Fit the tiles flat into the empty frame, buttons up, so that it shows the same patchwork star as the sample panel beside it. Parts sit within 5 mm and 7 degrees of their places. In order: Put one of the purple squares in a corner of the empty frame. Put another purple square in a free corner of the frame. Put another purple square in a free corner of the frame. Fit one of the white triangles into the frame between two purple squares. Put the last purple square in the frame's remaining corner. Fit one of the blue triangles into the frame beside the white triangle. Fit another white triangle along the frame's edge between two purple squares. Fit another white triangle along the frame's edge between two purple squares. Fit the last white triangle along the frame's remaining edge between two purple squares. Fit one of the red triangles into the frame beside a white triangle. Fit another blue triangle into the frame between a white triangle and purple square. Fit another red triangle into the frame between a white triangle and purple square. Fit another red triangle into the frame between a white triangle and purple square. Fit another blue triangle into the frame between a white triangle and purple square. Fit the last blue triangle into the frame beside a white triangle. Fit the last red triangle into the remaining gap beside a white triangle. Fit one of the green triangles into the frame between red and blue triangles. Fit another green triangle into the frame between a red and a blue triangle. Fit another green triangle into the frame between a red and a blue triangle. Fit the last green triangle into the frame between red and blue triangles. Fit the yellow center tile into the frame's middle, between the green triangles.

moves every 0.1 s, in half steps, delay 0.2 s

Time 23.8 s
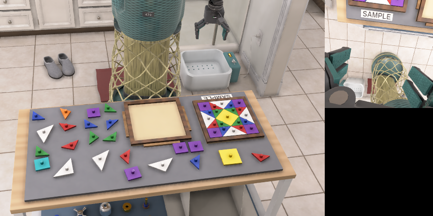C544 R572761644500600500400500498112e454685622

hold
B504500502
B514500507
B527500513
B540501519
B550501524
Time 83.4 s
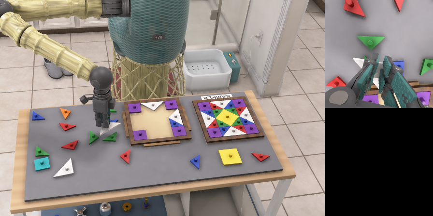C544 R465802541499600500522500597012e360712590

R614500507500528500500e590478431
R614500507500528498500
R614502507500530498500
R610502507500530498500
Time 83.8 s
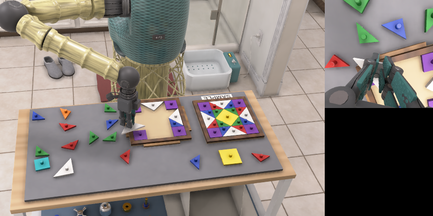C544 R490803543498600500543501590012e381707575

R602506508498528498500
R582516507498528498500
R560520503500524498500
R532514501500514498500
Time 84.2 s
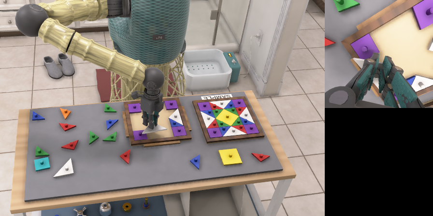C544 R512804545499600500561501579012e401703565

hold
hold
hold
hold
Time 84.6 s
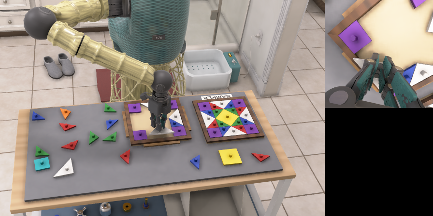C544 R516806545500600500566500575012e405703563

hold
R498512500
R496526499500498502500e501520492
R498530500e501520492
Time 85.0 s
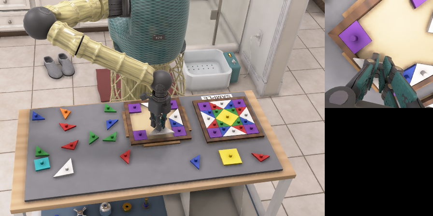C544 R515807545500600500566500575012e405704563

R500524498
R500514498
R500508498
hold
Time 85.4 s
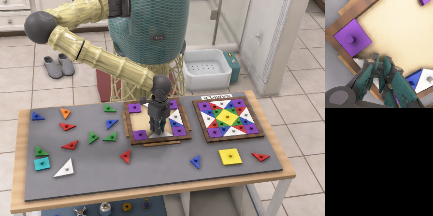C544 R515812544499600500565501576012e406707562

hold
hold
R500502500500500500510
R500502500500500500507
hold
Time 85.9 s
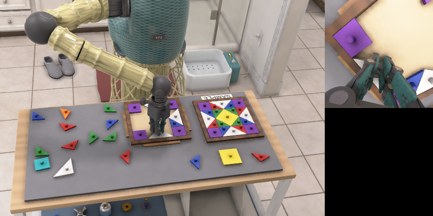C544 R515813544499600500565501576013e405707562

R502502500
R502490500
R502470500
R489458492
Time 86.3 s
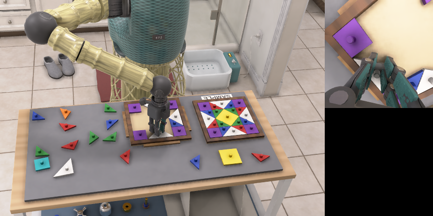C544 R515812544499600500565501576019e405707562

R467464481
R440478467500500500521
R420490455
R411494450
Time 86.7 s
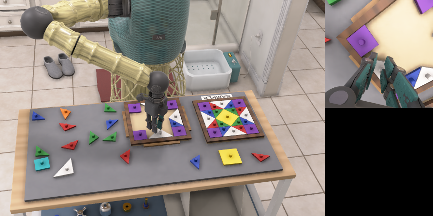C544 R508805540499600500565501576019e398704566

R411496450e430518534
R411498450500502500500e436522533
R409502448e440518533
R409500447e444516534
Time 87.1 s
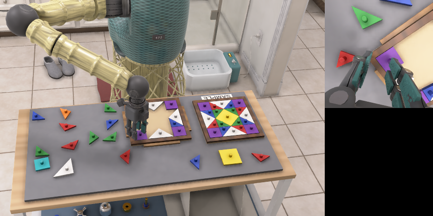C544 R489804529500600500566500575040e383708573

R409500447
R411500450
R411500450
R411500450500502502500
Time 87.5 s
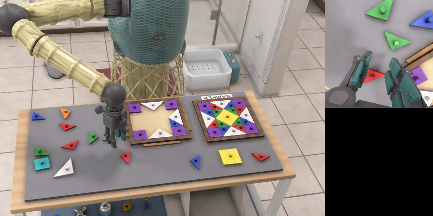C544 R469804518500600500566500575040e372711580

R411500448
R409498448
R411498450e470520522
R413502450
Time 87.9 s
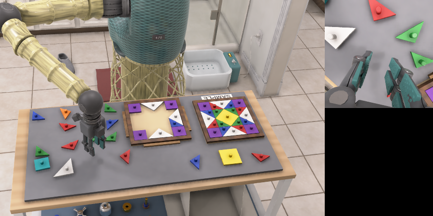C544 R449804506500600501567500575040e364714586

R417506451
R428510456
R444516467498502500500
R465514480
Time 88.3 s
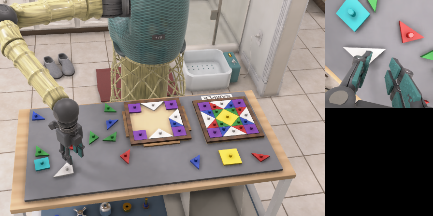C544 R431805496500600501567500575040e360718589

R485506494
R498500500500500502500
hold
hold
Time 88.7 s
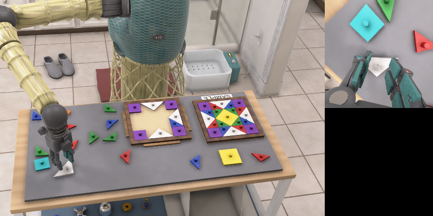C544 R426807493500600500567500574040e359719589

R502510500498500502490
R502522502498500502487
R502528502
R502524500
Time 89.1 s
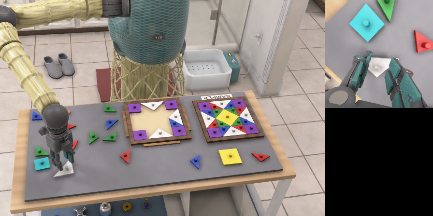C544 R427810493499600499567501574040e360719589

R502516500
R502508500
hold
hold
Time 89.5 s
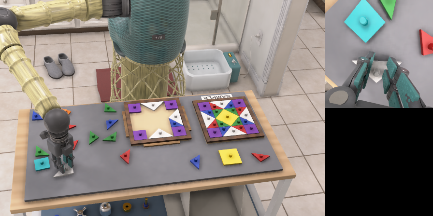C544 R427814493499600499567501574027e360721588

R500500502500500500473
hold
hold
R502498500
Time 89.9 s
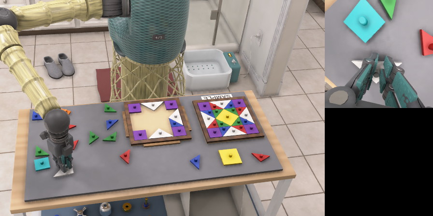C544 R427814493499600499567501574012e360721588

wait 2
R502478500
R503456505
R519446519500492500500
R538452540500484500500
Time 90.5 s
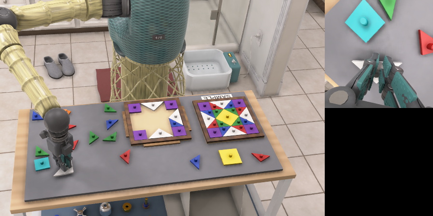C544 R427810494499600499567501574012e360719589

R558466557500480500500
R570480571502478500500
R573492576502478500500e497498504
R575498576502480500500
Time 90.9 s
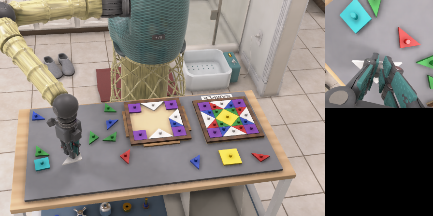C544 R438802505499600499556502583012e358716592

R573500576502480498500
R575498576502478498500
R575500578502478498500
R575500578500480500500
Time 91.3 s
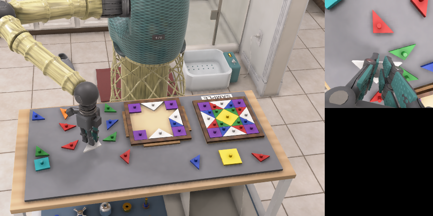C544 R453802521499600499543501590012e359714591

R573500576500480500500
R573498576502480498500
R573498576502480498500e528492476
R572500574502480500500
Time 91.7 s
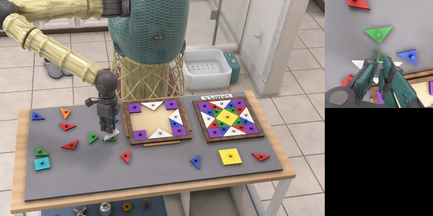C544 R469802538499600499529501596012e364711588

R570504571502480500500
R567510567502480498500
R554516557500480498500
R540520543500484498500
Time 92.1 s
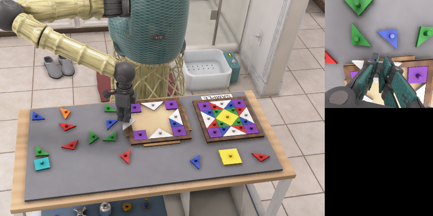C544 R484803553499600500514501599012e372708581

R521514521502490498500
R507506505
R500500500500500500500
hold
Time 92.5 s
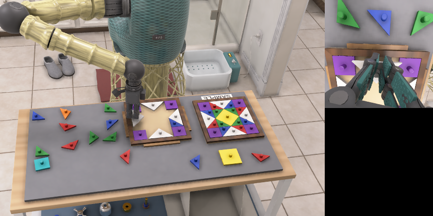C544 R489806559500600500506500600012e376708578

hold
R500512500
R500526500
R500530500
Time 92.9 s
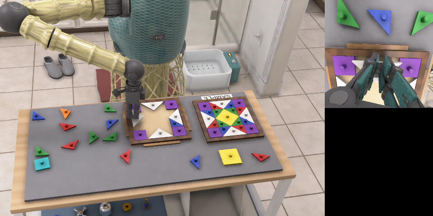C544 R489807559500600500506500600012e377708577

R500524500e501516494
R500514500e501514496
R498506500
hold
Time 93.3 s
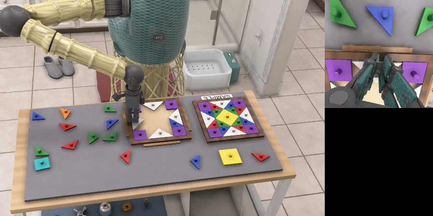C544 R489812559499600500506500600012e377711576

R500502500
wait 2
R500502500500500500510
R500502500500500500507
hold
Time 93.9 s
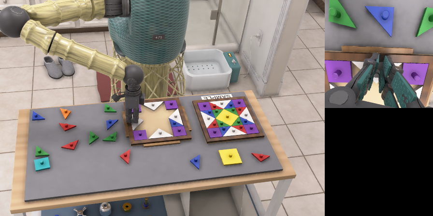C544 R488812559500600500506500600012e377712576

hold
hold
hold
R502490500
R502470500
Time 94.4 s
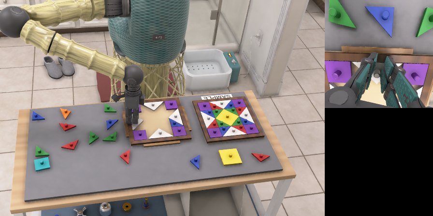C544 R488813559500600500506500600019e377712576

R487458494
R463464480
R437478464500500502521
R417490451
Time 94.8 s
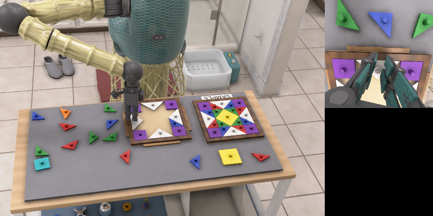C544 R485806557500600500506500600019e373709580

R406494443500500500500e428528558
R401498444e435534557
R399500444e443530554
R402500442
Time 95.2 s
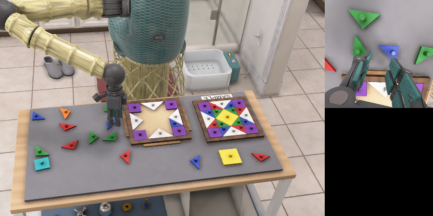C544 R465804545500600500506500600040e358714592

R404498441500498502500
R402498442
R403502445
R407506445
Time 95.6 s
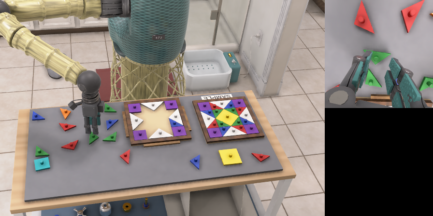C544 R444804533500600500505500600040e349719602

R420512451
R439516462
R461514476
R483508489
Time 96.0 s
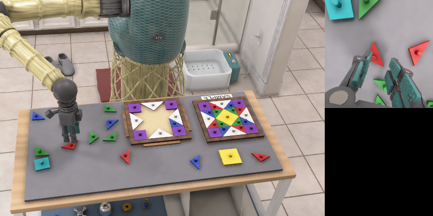C544 R426806523500600501505499600040e345722607

hold
hold
hold
hold
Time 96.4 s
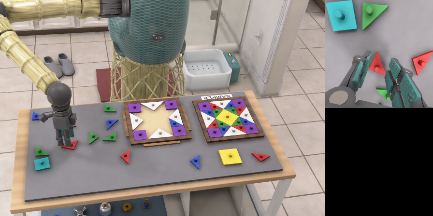C544 R424808521499600500505500600040e344723608

R502510502498498500490
R502520502498498500487
R502526500e498514498
R502526500
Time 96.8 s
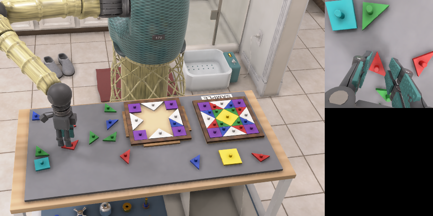C544 R424810522499600499504501600028e344723608

R500520500
R500510500
R502502500
hold
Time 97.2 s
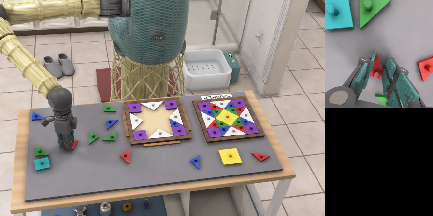C544 R424814521499600499504501600027e344725607

R502500502500500500473
hold
hold
hold
hold
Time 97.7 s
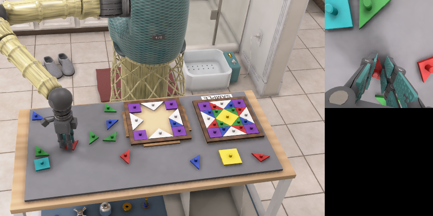C544 R424814521499600499504501600012e344725607

hold
R500478500
R504456501500498500500
R521448505500484500500
R539452508500470500500
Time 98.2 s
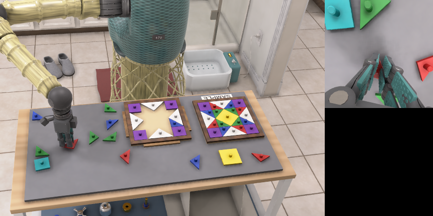C544 R424810521500600499504501600012e344724608

R559464511500464502500
R571480515500462502500
R576492516500462500500
R574498516502462498500
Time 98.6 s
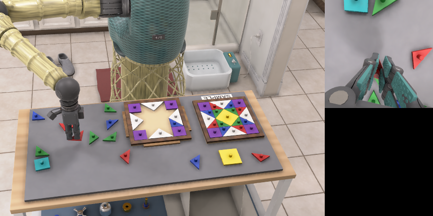C544 R436802524499600499479501598012e348720603

R574500518500462500500
R576500516500462500500e534490461
R576498516500464500500
R575498516500464500500
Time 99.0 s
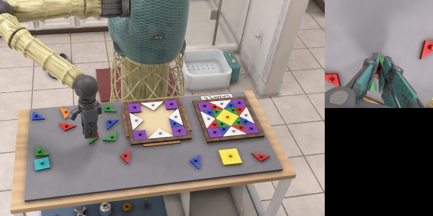C544 R452802527499600499452501588012e356716595

R574498517500462498500
R574500517500462498500
R576500516500462500500
R576500516500462500500
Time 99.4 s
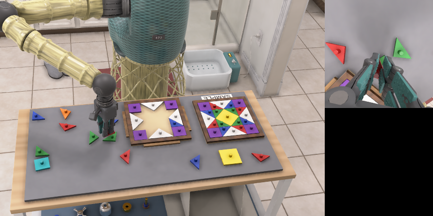C544 R468802531500600499430500571012e365713586

R575498516500462500500
R575498516500462500500e549498461
R575498516500462500500e555498460
R575500516500464500500
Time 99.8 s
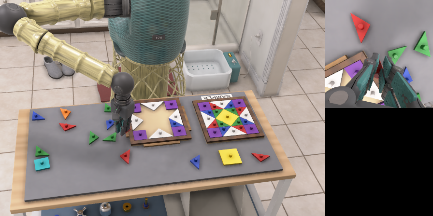C544 R484802534499600499413500549012e376711577

R576500516500464498500
R576500518500462498500
R575500516500462500500
R575498516500462500500
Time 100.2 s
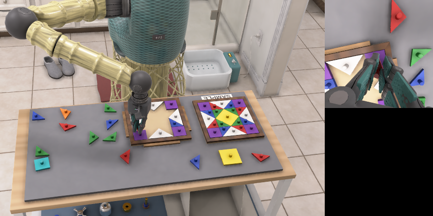C544 R500802538500600499403500523012e389709569

R575498516500462500500
R573500515500462500500
R571504515500462500500e561510471
R567508514500464500500
